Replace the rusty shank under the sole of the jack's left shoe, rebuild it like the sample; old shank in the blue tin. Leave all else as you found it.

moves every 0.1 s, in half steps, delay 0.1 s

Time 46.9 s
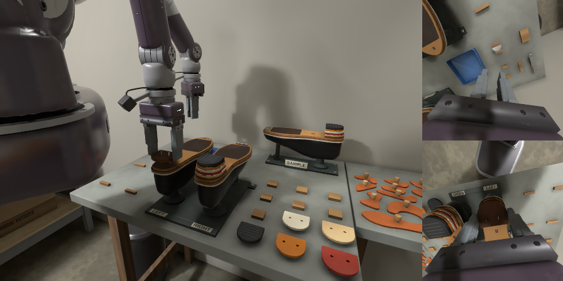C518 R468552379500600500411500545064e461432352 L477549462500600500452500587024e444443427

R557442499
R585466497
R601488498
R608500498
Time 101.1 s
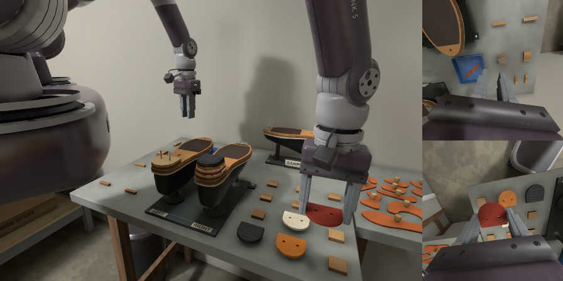C518 R545564336501600500410501544059e510447324 L474547452500600500429500570023e444434423

R420438542
R417440543
R415444544
R410454545
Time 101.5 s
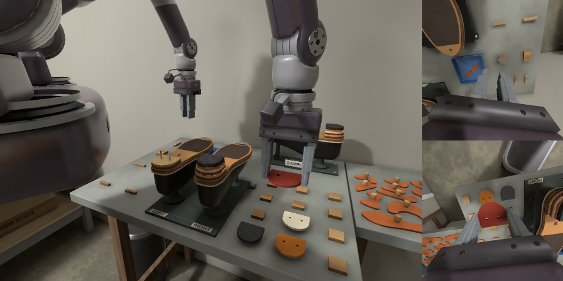C518 R529551345501600500410501544059e496434327 L474547452500600500429500570023e444434423

R408462544
R406472546
R405480548
R405488550
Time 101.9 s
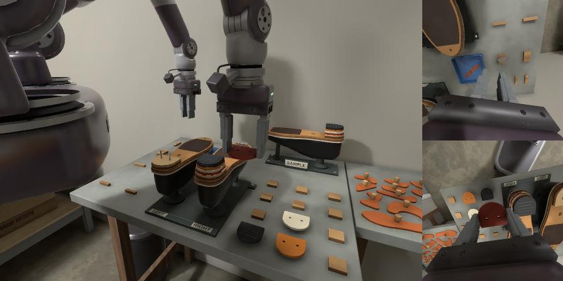C518 R510542356501600500410501545059e482426331 L474547452500600500429500570023e444434423

R403492549
R401494548
R401496548
R403500549
